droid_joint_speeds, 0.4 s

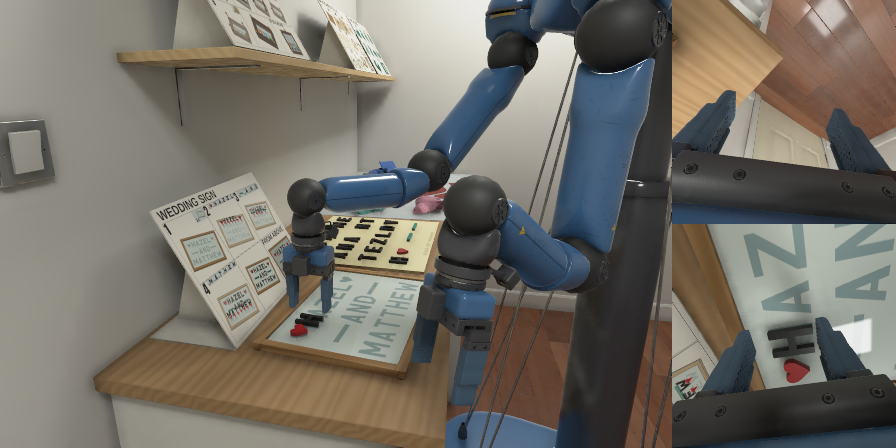R joints -33 40 53 0 -93 -37, 569 102 47, 1 0 -100, -94 34 0, 63. L joints 37 0 124 0 -112 -19, 374 435 108, 17 12 -98, -30 95 6, 94. Torso joints 677. Base. Camera 501 944 463, 1 -96 -28, -100 -1 -2

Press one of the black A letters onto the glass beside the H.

[0.33, -0.46, 0.81, -0.01, -0.36, -0.36, 0.33, 0.01, 0.00, 0.00, 0.00, 0.00, 0.00, 0.00, 0.000, 0.000, 0.000, 0.000]
